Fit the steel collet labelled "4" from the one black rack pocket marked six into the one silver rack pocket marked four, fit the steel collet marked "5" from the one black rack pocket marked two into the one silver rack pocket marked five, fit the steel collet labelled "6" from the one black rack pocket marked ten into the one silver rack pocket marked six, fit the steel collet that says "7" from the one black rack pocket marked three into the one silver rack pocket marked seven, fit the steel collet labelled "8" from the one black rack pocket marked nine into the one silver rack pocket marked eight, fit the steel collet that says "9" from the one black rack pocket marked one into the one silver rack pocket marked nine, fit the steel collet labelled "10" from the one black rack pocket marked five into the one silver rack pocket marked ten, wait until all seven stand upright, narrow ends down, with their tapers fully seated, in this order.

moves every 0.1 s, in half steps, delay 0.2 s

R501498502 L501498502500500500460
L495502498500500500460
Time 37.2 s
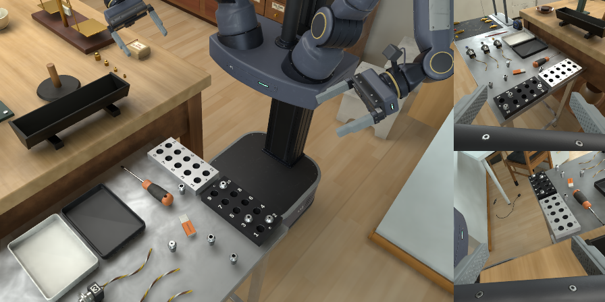C547 R448635477557556440420522444110e462550546 L555629394412546485486507599110e602544455

L484510495501498497460
L462522489502494492500
L440536482505492488460
L425546475508490485460
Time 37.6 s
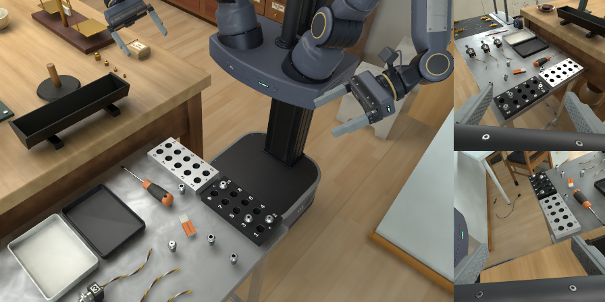C547 R448635477557556440420522444110e462550546 L553630393413547484485506599089e602544455

R501500502 L416550471508488482465
L414550471507486480500
L414552471506486481500
L413552470507486483500
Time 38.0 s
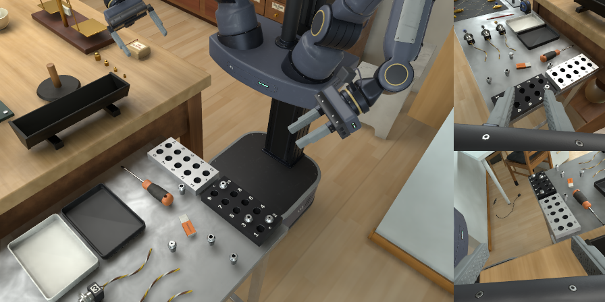C547 R448635477557556440420522444110e462550546 L536641387421558481479503598033e601546447

L413552470508486482500
L416552471507486480500
L413552470507486480500
L417548472507486483500
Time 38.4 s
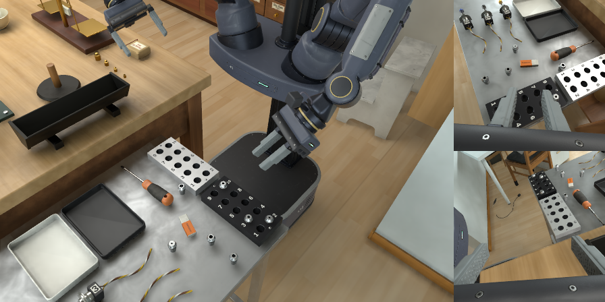C547 R448635477557556440420522444110e462550546 L517653380432570478469500595033e593552434

L422546474505488484500
L438536479504490486500
L458524486502494492500
L481510494
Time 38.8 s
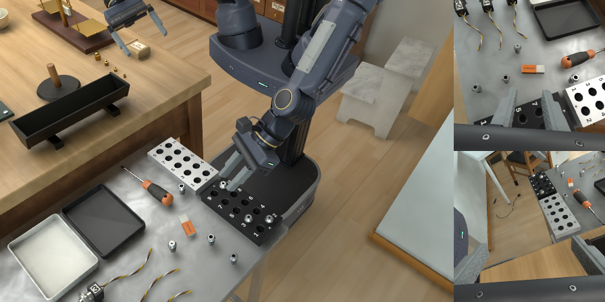C547 R448635477557556440420522444110e462550547 L499664374444579476461500592033e571557426

L495502498499498498500
hold
L503500501500500500500
L503500501
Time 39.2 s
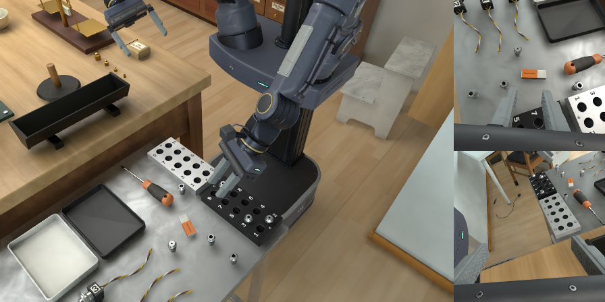C547 R448635477557556440420522444110e462550547 L495666373447581475459501591033e561559426

hold
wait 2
L504498503
hold
hold
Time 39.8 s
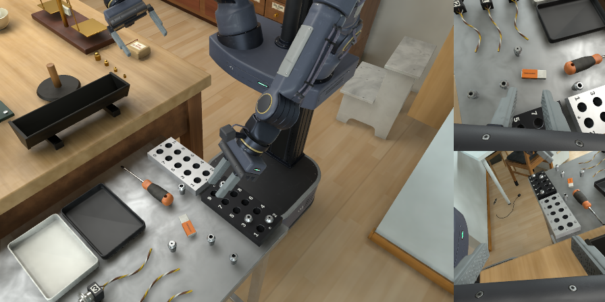C547 R448635477557556440420522444110e462550547 L495666373446581476459500591033e561560426

L500498500
L493504495501498497500
L481512485503494496500
L461526471505490493500
L448538455507484487500
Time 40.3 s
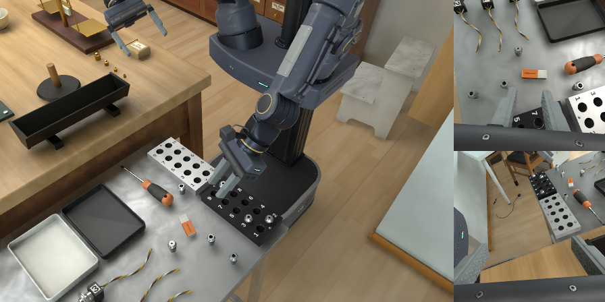C547 R448635477557556440420522444110e462550547 L495666372447581475458500591033e559560426

L435544447509480484500
L428546443509480484500
L430544447508480485500
L440538453509482486500
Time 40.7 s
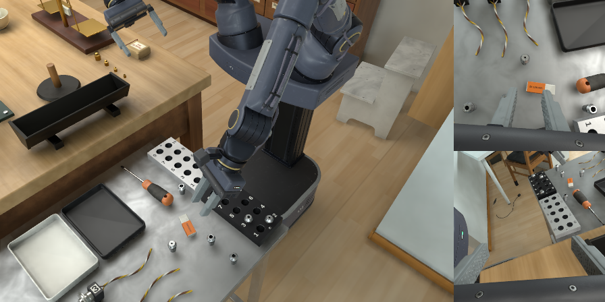C547 R448635477557556440420522444110e462550547 L484674363457587475449499586033e538570428

L457528467506486490500
L475520479503492494500
L488508491502496499500
hold
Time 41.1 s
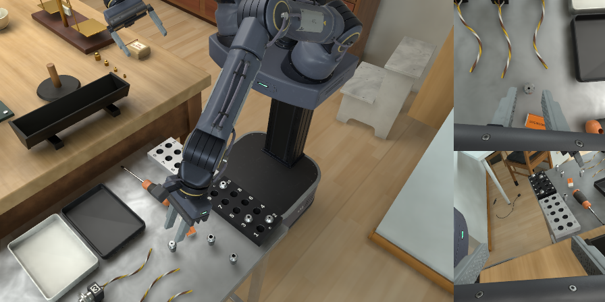C547 R447635477557556440420522444110e462550547 L471683353470592476438500579033e520591429

hold
L503498501498500501500
hold
hold
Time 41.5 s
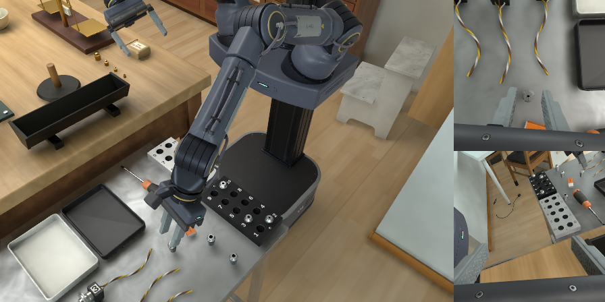C547 R448635477557556440420522444110e462550547 L469684352471593477437500578033e519595428

L503510501
L502524499
L502532499
L501532502
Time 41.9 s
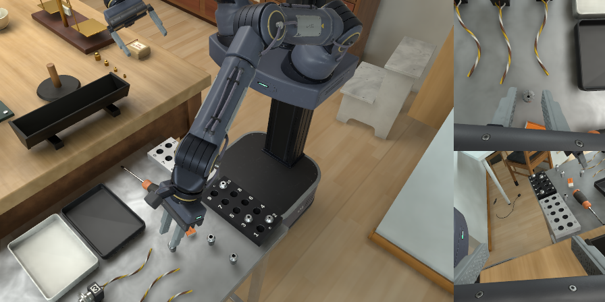C547 R447635477557556440420522444110e462550547 L469685352471593476437500578033e519595428

L501524502
L503516501
hold
hold
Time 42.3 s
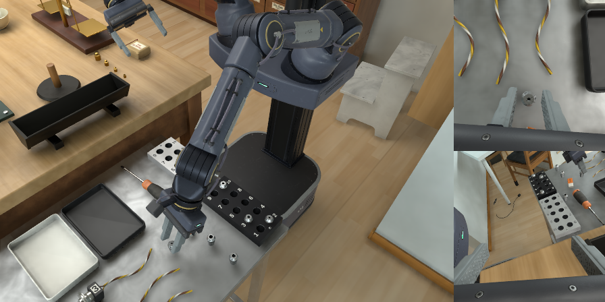C547 R447635477557556440420522444110e462550547 L469692352471593476437500578033e518600427

L501498502500500500482
hold
hold
hold
hold
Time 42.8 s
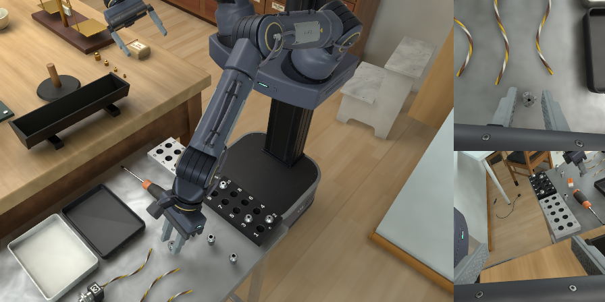C547 R447635477557556440420522444110e462550547 L469692351471593476437500578033e518600426

hold
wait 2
L503486501
L504468503
L503440510500502500500
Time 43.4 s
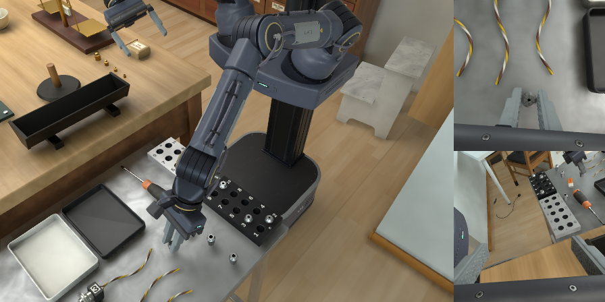C547 R447635477557556440420522444110e462550547 L469692351471593476437500578020e518600426

L505424522500506500500
L513444557500508500500
L520474592500512500500
L522492608500512500500
